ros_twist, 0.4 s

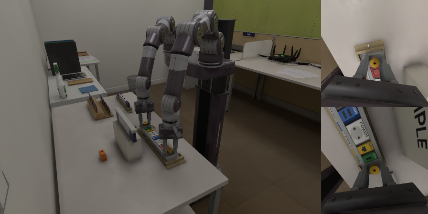R 427 135 61, 1 1 -100, 98 -21 1, 33. L 426 395 62, 1 0 -100, 92 -40 1, 33. Base. Camera 774 973 606, -42 -79 -45, -88 47 -2

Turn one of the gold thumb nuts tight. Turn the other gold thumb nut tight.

right_twist: {linear: {x: 0.000, y: -0.002, z: 0.000}, angular: {x: -0.02, y: -0.02, z: 2.18}}
right_gripper: {position: 0.033}
left_twist: {linear: {x: 0.000, y: 0.000, z: -0.001}, angular: {x: 0.00, y: 0.00, z: 2.17}}
left_gripper: {position: 0.033}
cmd_vel: {linear: {x: 0.000, y: 0.000}, angular: {z: 0.000}}
